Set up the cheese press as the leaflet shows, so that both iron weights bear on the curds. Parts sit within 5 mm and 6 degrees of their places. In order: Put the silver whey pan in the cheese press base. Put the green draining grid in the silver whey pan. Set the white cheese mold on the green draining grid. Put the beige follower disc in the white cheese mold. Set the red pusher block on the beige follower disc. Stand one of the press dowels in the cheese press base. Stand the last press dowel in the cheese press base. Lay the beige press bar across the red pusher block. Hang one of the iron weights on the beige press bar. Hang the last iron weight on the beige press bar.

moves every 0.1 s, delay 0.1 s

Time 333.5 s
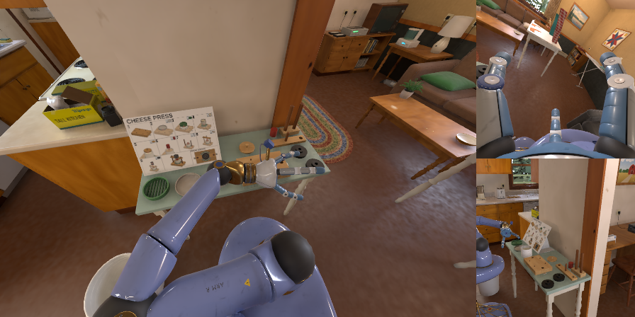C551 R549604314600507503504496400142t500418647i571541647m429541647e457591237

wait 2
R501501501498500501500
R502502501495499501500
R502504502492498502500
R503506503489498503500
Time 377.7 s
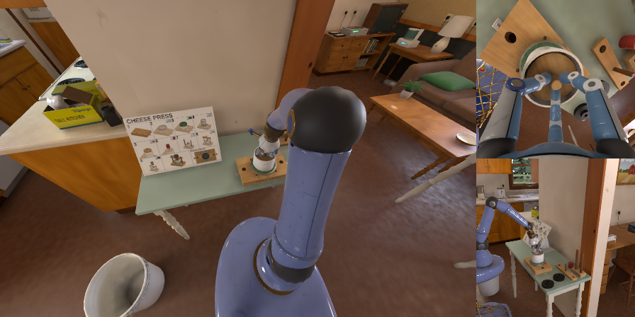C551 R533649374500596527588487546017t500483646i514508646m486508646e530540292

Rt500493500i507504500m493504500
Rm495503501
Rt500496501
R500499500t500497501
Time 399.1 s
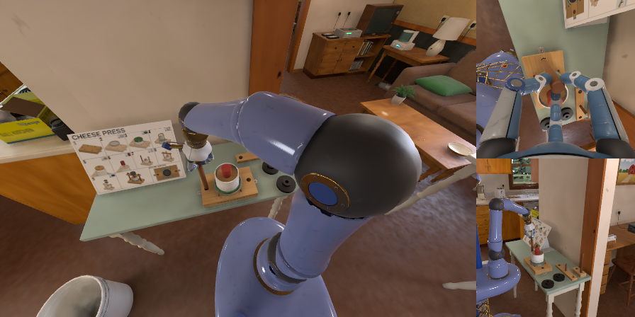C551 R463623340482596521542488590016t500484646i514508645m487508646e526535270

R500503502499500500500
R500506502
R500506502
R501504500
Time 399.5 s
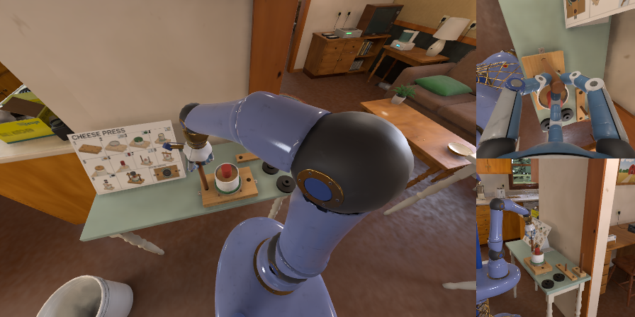C551 R463625340482596520542489590016t500484646i514508645m487508646e525535271

R501504500500500501500
R500506500
R500509500
R500512499
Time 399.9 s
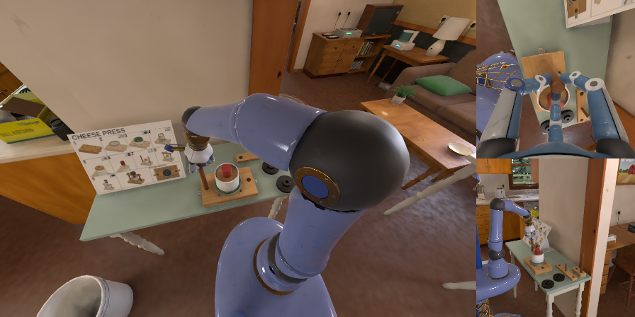C551 R463628340481596520542490590016t500484646i514508645m487508646e525535272

R500513500
R500512500
R500509500
R500506500
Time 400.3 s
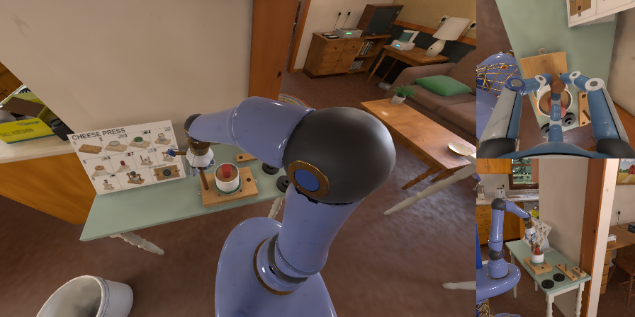C551 R463633340482596520542490590016t500484646i514508645m487508646e524536274

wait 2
Rt500518490i478487486m522485484
Rt500506497i492495496m508494496
Rt500499500i500500501m499500500
Rt500499500i501501500m499501500
Rt500499500i501501500m499501500
R500501500t500498500i501501499m498501500
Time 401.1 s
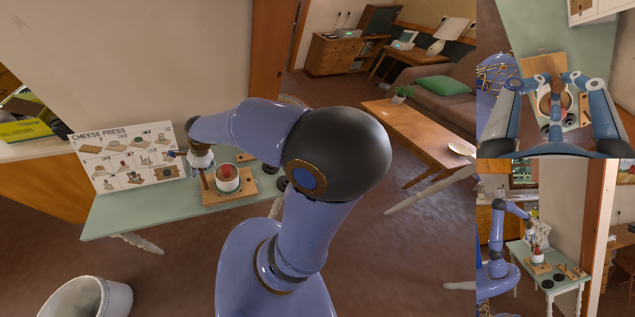C551 R463634340481596520542490590020t500482646i516510646m485509646e523536274

Rt500494500i505502500m494503500
Rt500490500i509505500m491505500
Rt500492500i507504500
Ri504502500
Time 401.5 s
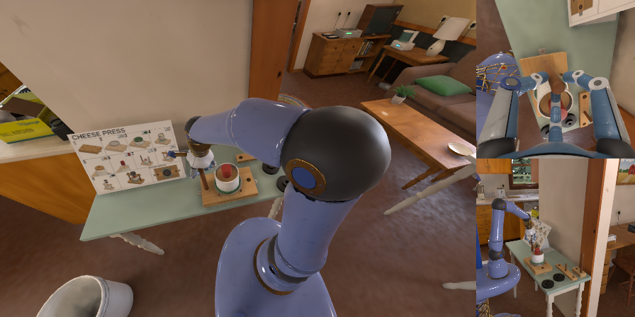C551 R463634340481596520542490590035t500474646i522513646m479513646e523536274

R500498500m498501500
R500492500i500500501
R501485501
R504474504500501500500
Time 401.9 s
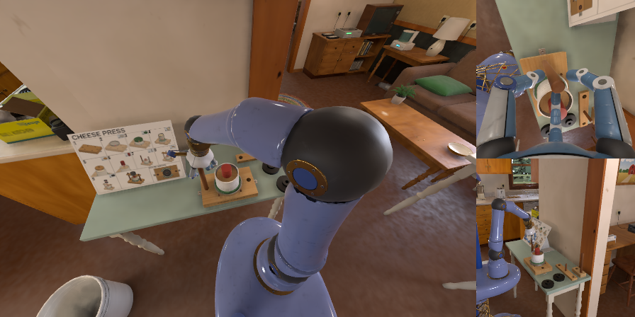C551 R463633340481596520542490590040t500472646i524514646m476514646e524536274

R509468509500502499500
R521477520501505499500
R532492532501508499500
R537500538502510499500
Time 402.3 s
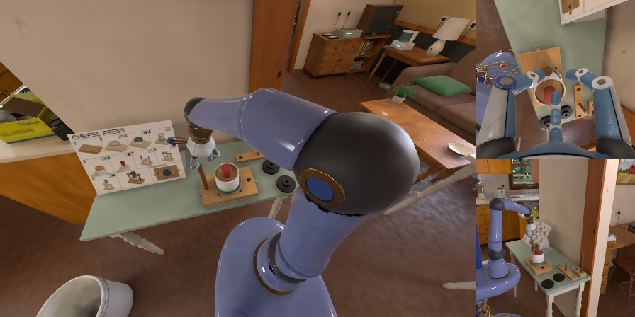C551 R468622345483596521545489589040t500472646i524514647m476514646e526535271

R538501538502510499500
R538500537503510499500
R538500537503510499500
R538500537503510499500
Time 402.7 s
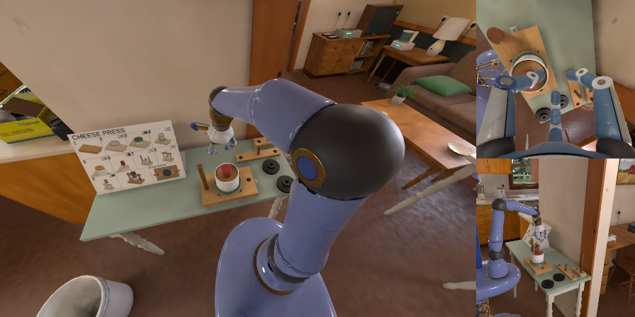C551 R484622361487596526557486581040t500472646i524514647m476514646e526536275

R538500538503510499500
R538500538503510500500
R537500537502510500500
R538500537502510499500
